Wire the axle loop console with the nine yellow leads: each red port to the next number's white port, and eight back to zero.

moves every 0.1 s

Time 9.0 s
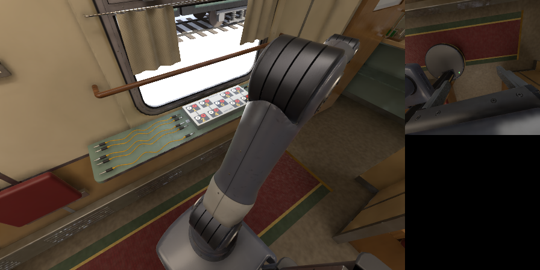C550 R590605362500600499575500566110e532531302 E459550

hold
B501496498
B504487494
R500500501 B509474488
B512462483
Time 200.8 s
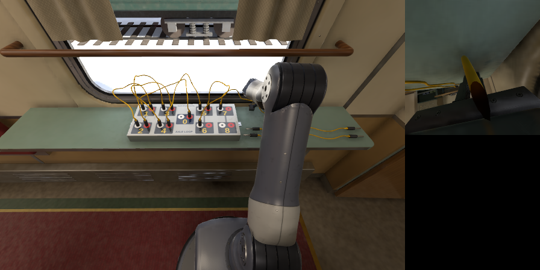C550 R600628391582557501499500600013e544548320 E500550

R501493500504502502500
R500486500508503504500
R498481499512505506500
R494482498515507508500
R489485495515507509500
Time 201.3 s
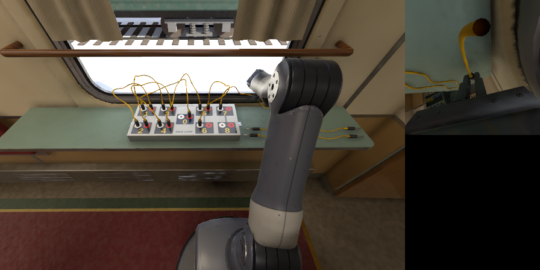C550 R598621391577563505508483598013e545543314 E500550

R484488493515506509500
R481490492515506509500
R481491492515507509500
R480491491515507510500
R480491490515506510500
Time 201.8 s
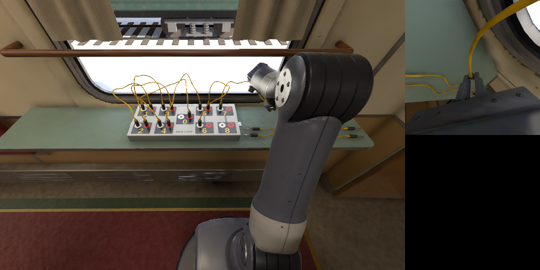C550 R588616386566573517526457587013e543535302 E500550

R480491490515505510500
R480491490514505510500
R480491489514506511500
R480490488514506512500
R480490488514505512500
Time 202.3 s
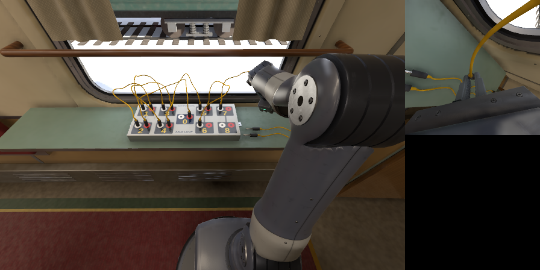C550 R577611381553579532544443569013e541529287 E500550

R479490488513505512500
R478490488512505512500
R477490488512505513500
R477490487512505513500
R477490486511506514500
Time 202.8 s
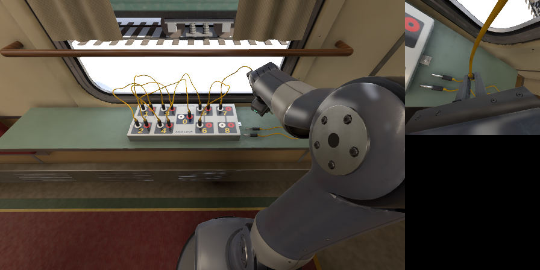C550 R564605374538580546564441550013e539526271 E500550

R476490486510506515500
R474490486509506515500
R470492486509506515500
R466495487508506516500
R461498489506507516500
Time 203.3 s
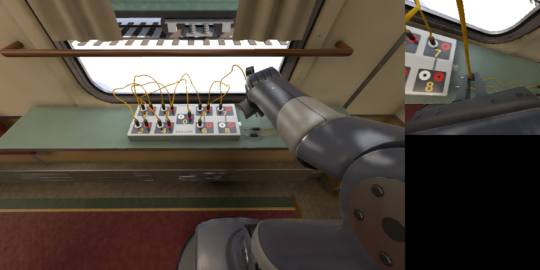C550 R548602367521580556584456532013e539526256 E500550

R457501490504508517500
R454502491503508517500
R454502491503509516500
R454503492501510516500
R455504496500510516500
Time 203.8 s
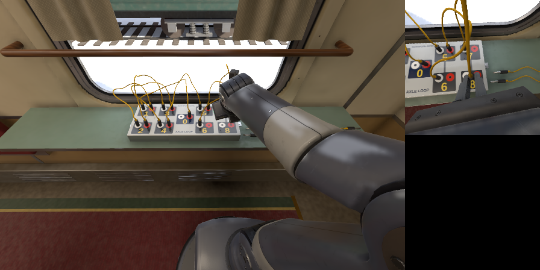C550 R523603363507581558597482514013e542526252 E500550

R456506502500510515500
R462507507500509513500
R474505510499507509500
R485503509499505506500
hold
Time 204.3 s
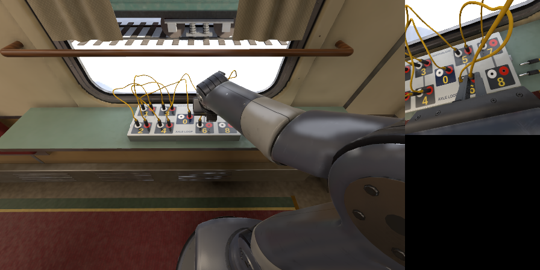C550 R508605366500582557600500500013e539525261 E500550

hold
hold
R501500500
hold
hold
R501500500
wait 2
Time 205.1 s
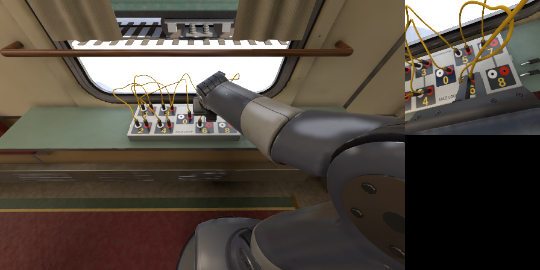C550 R508606366500582557600500500013e539525261 E500550

R500504500
R500508500500501501500
R500511500
R501512499
R501510500500501500500
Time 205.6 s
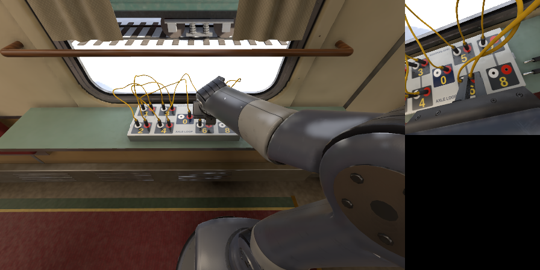C550 R508609366500582557600501499013e538525263 E500550

R501507500
hold
hold
hold
hold
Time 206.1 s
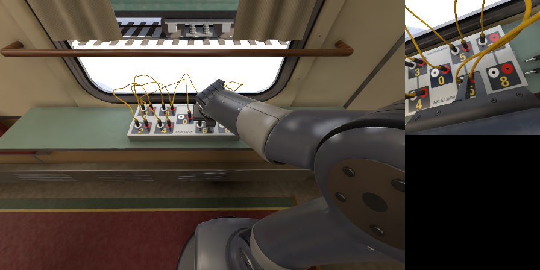C550 R508612366501582557600500498013e538525264 E500550

hold
R501503500
R501507500
R500512500
R500515500
R500517500
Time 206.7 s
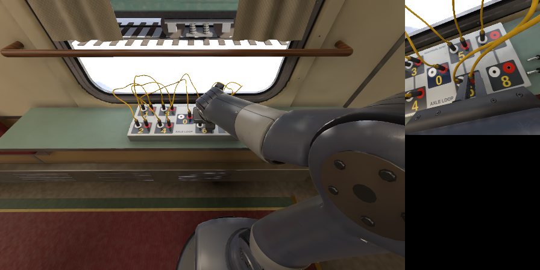C550 R508615367501582558600500498013e537526266 E500550

R501521500
R501519500
R501517500498501500500
R501518500
R501516499
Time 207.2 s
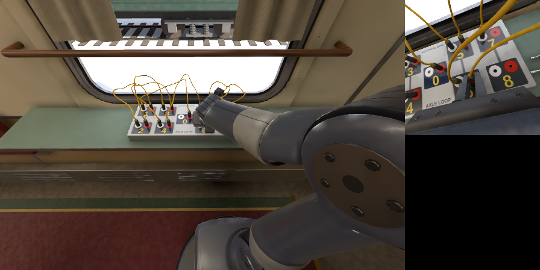C550 R508618367501580560600501498014e536526267 E500550

R501506499
R501497499
R501495499
R500494499
hold
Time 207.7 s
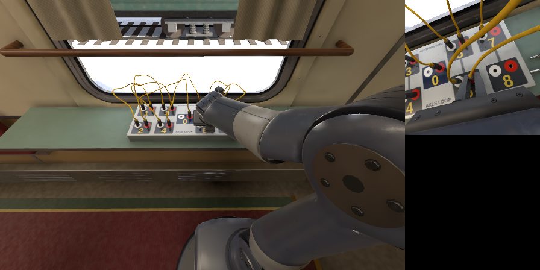C550 R508618366501582557600500498013e537526267 E500550

hold
R500495499500500501510
R500495499500500501508
R501496499
hold
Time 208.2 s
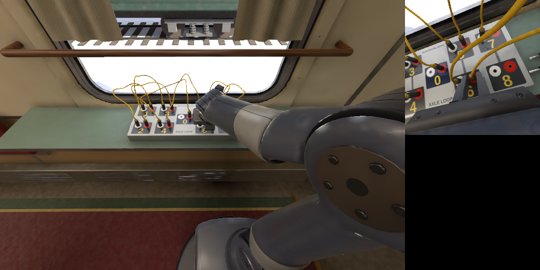C550 R508617366501582557600501498021e537526266 E500550

R501500498
R501496494499501501500
R500488489497503503500
R500478483495505505500
R501471478492508507505
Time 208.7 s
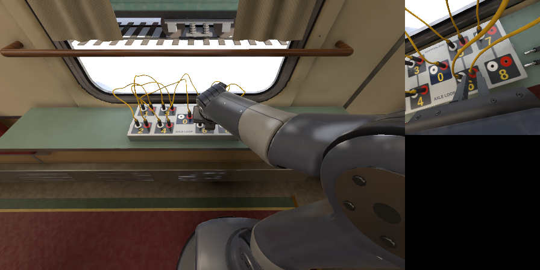C550 R508611362500585553600505493021e539525261 E500550

R502469476490509509500
R505473479490510510500
R511481485490510510500
R517488492489510511500
R521496500489511511500
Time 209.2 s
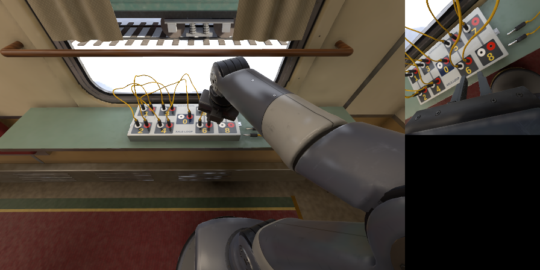C550 R511600353493592539595518475026e542526252 E500550

R524500504489511511500
R525502506488511511500
R525501505489511511500
R525501505489511511500
R525501505489511511500
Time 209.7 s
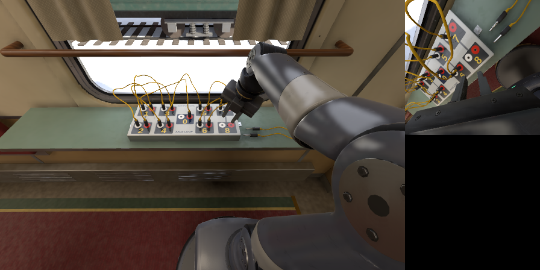C550 R525599355477595521580531449026e539525260 E500550

R525501506489511511500
R525501506489511511500
R525501505489511511500
R524502505489511511500
R525503505488511511500
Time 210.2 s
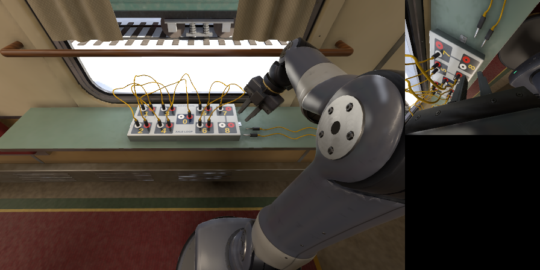C550 R538600358460591508560533427026e542526274 E500550

R525505506488511511500
R526509508489511511500
R526512508489511511500
R526513508489511511500
R525513508489511511500
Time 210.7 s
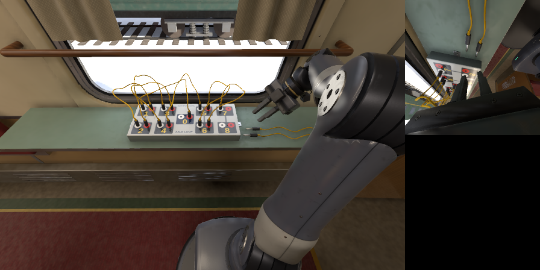C550 R552605362442581499537526411026e552531289 E500550

R526513508489511511500
R526513508489511511500
R525514508489511511500
R524516508489511511500
R523517507489511511500
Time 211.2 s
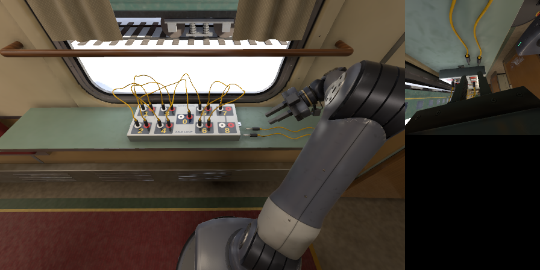C550 R566613366426567497513511401026e566540303 E500550

R519516506490510510500
R513513504493507507500
R507508502496504504500
hold
R501500500
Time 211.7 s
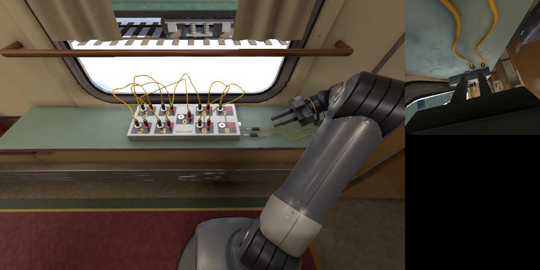C550 R572619368418557499501500400026e574547309 E500550

hold
hold
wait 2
R498499499
hold
R499499499
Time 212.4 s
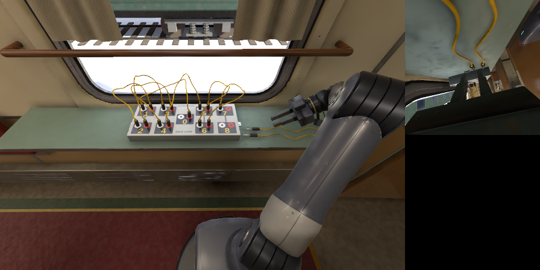C550 R572619368418558499501500400026e574547308 E500550

hold
hold
R492502499
R483506499
R474510499500501500500
R471513499
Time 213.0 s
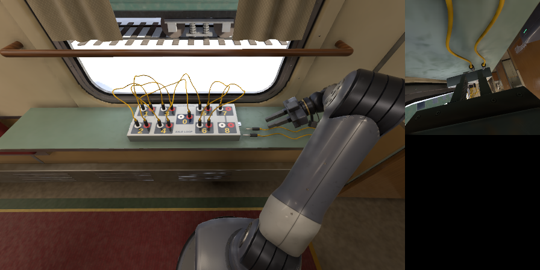C550 R565621368418558499501500400026e571546308 E500550

R475515499
R482515499
R491512499
R497508499
hold
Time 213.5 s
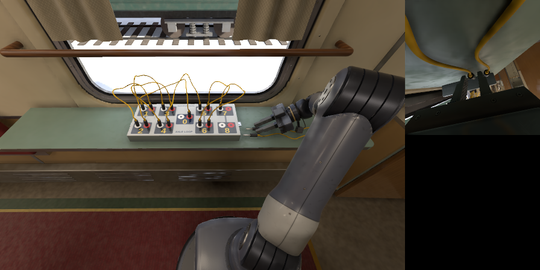C550 R557628368418558500501500400026e569545310 E500550

R500501500
hold
hold
R500501500500500500474
hold
hold
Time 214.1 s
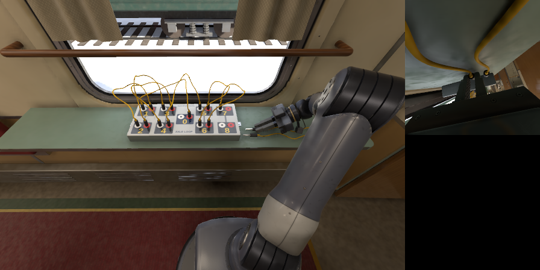C550 R557628368418557499501500400013e569546310 E500550

hold
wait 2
R499498501502500499500
R499493501504498498500
R499487501508495497500
R500481502511492495500
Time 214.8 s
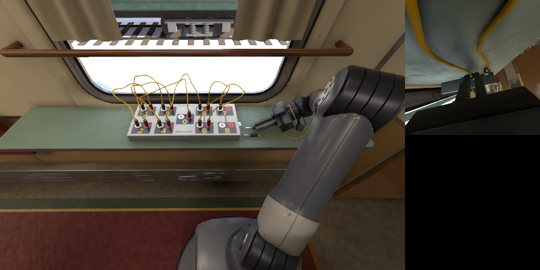C550 R557626368420559500504506400013e567544308 E500550

R499481504513490494500
R498485507515490493500
R498489508515490493500
R498490508515490493500
R497491508514490493500
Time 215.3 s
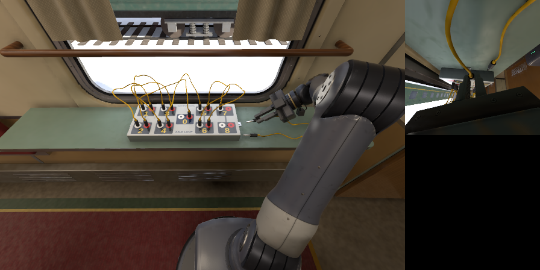C550 R556618372427569503525530408013e562540304 E500550

R496491508514490492500
R496491507514491492500
R496490507515490492500
R497491507515490492500
R496491507514490492500
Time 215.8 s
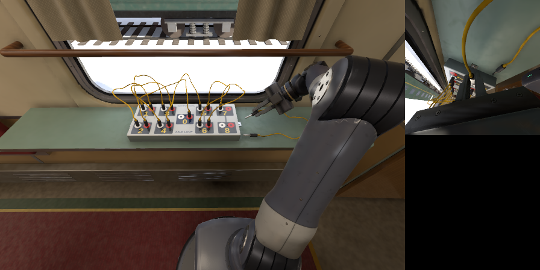C550 R554613377437577510547547425013e557536300 E500550

R495490506514490492500
R496490506514491491500
R495491506514490491500
R493492506513490491500
R492493506513490491500
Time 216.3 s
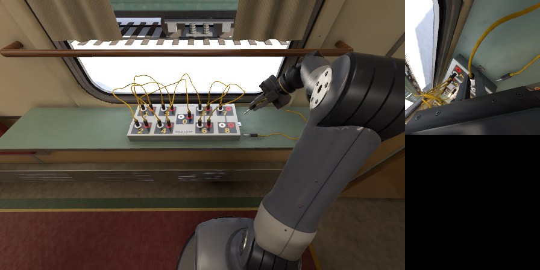C550 R551609380448583520567554449013e552533295 E500550

R491495506513490491500
R491496505512490490500
R490496505512489490500
R489496505512489490500
R489497505512489490500
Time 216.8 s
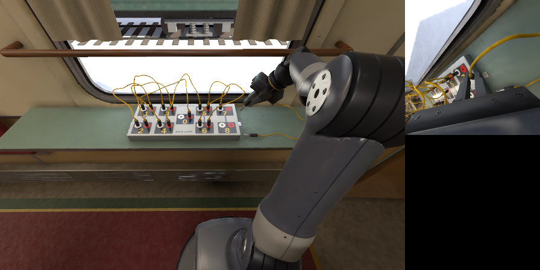C550 R546607384458586530584549477013e547530289 E500550

R489497504512489490500
R489497504511489490500
R489498505510488490500
R489498505511488490500
R488498505511487490500
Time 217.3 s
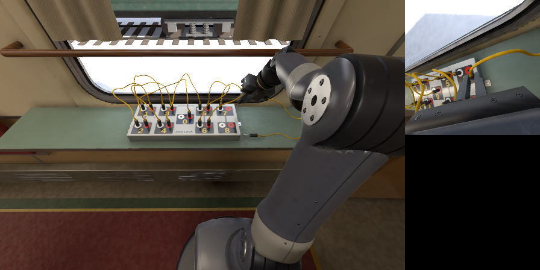C550 R540606387467586540594533506013e544529285 E500550

R488498504510487490500
R489499505509487490500
R489499505509487490500
R489500504509487490500
R488500504509486491500
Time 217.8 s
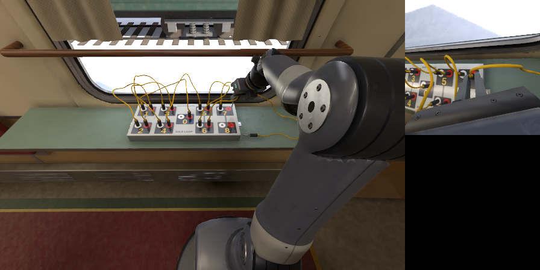C550 R533605390473584547593511534013e541528282 E500550

R490499504508488492500
R493499503506491494500
R496499501503495497500
R499500500501498499500
hold
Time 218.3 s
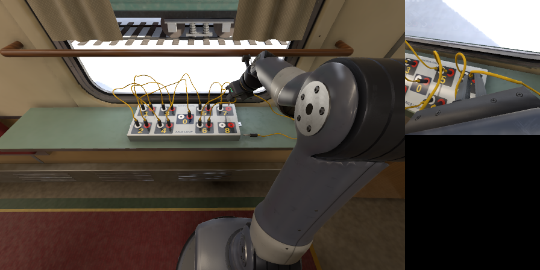C550 R530605391473582550588500548013e540528282 E500550

hold
hold
hold
hold
hold
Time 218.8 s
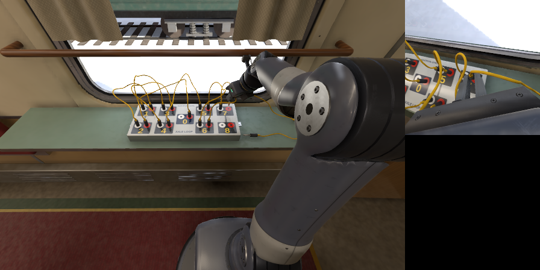C550 R530605391473582550588500548013e540528282 E500550

R500503499
R501507499
R501511500499500500500
R501512500
R500510500
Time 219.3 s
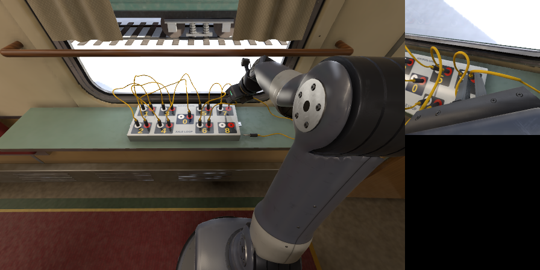C550 R530610391473583550588500548013e541528284 E500550

R500506499
R500503499
hold
hold
hold
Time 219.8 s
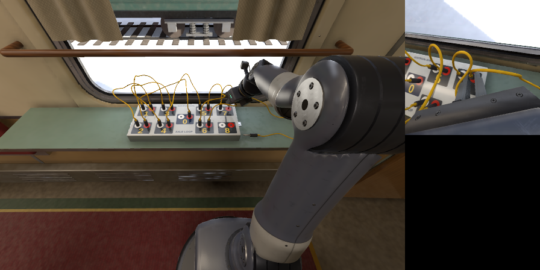C550 R530612391473583550588500547013e541529285 E500550

R500502499
R500506499
R500511499
R500515499
R500518500
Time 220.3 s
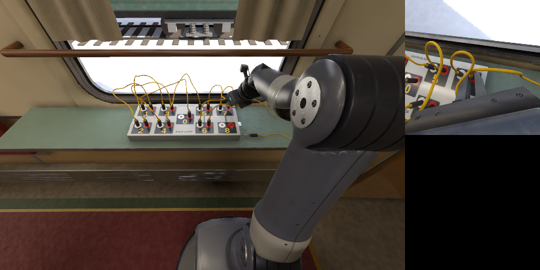C550 R530615391473582550588500547013e541529286 E500550

R500520500
R500521500498500499500
R500517500
R500516499
R500515499
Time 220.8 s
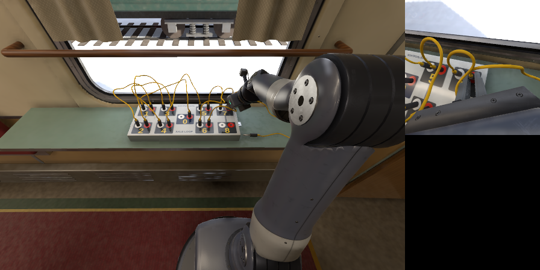C550 R530618392473581552588499547013e541529288 E500550

R500506499
R500498499
R500496499
hold
hold
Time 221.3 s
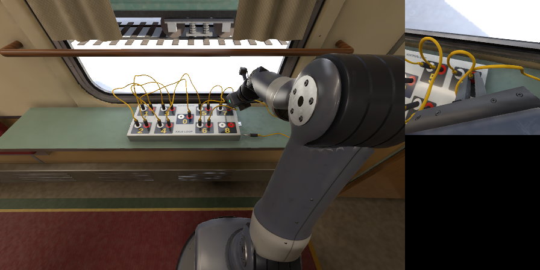C550 R530617391474583549588500547013e541529287 E500550

R501496499500500500510
R501496499500500500508
hold
hold
R501501497
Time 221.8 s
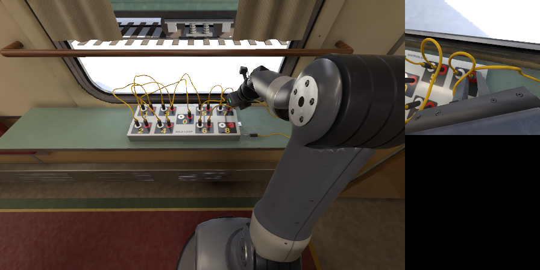C550 R530616391474583549588500547021e541529287 E500550

R503500493
R510498488500499499500
R519495483499498498500
R528492484496496494505
R537491490494494489500
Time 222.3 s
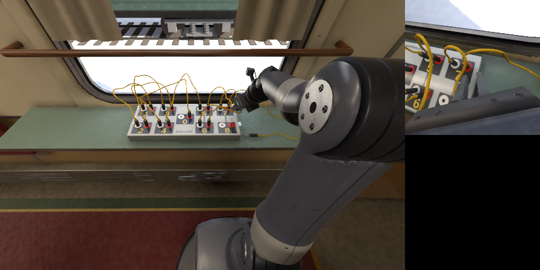C550 R538615385476585546586497550025e542528282 E500550

R538492494492492487500
R534494493491492486500
R527495491491492485500
R521496489491491485500
R517496488491491485500
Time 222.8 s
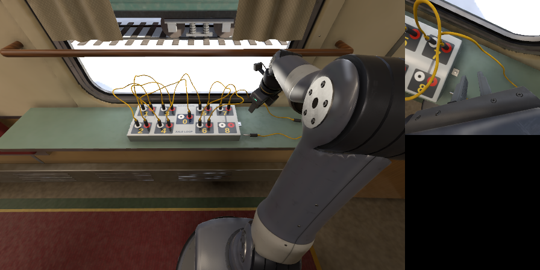C550 R555611380494595529575485565026e543528284 E500550

R516496487492492485500
R517496486492492485500
R517497487491491485500
R517497487491491485500
R516497487491492486500
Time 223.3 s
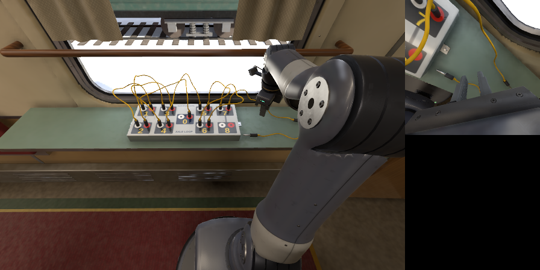C550 R564610373517597515558478579026e542528284 E500550

R516496487491492486500
R517496487491491485500
R517498490491491485500
R517500495491491485500
R517502502491492485500
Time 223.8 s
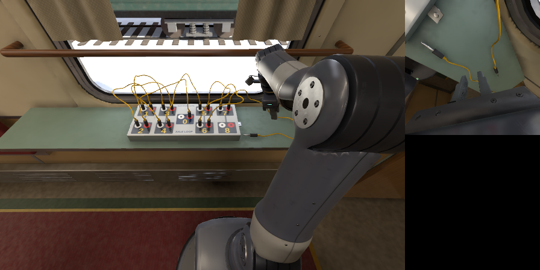C550 R573608368542591503538479590026e541529286 E500550

R517504509492492486500
R517506513491491486500
R517506513491491485500
R517506513491491485500
R518506513492491485500
